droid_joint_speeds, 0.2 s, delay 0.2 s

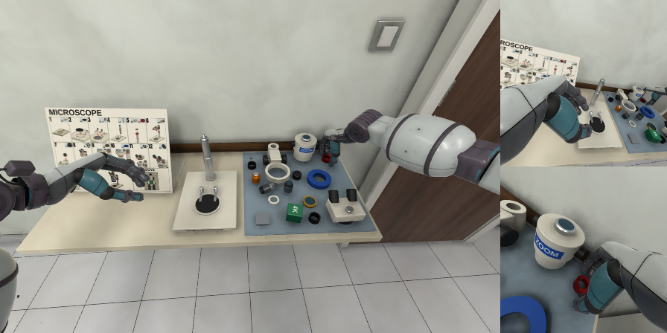R joints 100 50 -84 76 61 -44 31, 911 -371 764, 0 0 -100, 100 7 0, 60, tips 21 18 153, 34 98 154, 9 98 154. L joints 33 33 15 133 61 -81 48, 594 253 960, 11 -70 -70, -99 -15 0, 32, tips 21 -32 153, 33 -84 155, 9 -84 154. Torso joints 396. Base. Head -3 43. Camera 232 -4 1352, 73 -4 -68, -5 -100 0

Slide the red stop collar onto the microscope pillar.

[0.00, 0.00, 0.00, 0.00, 0.00, 0.00, 0.00, 0.58, -0.001, 0.028, 0.000, 0.000, -0.020, 0.000, -0.001, -0.023, -0.002, 0.00, 0.00, 0.00, 0.00, 0.00, 0.00, 0.00, 0.73, 0.000, 0.000, 0.000, 0.000, 0.000, 0.000, 0.000, 0.000, 0.000, 0.000, 0.000, 0.000, 0.00, 0.00, 0.00]
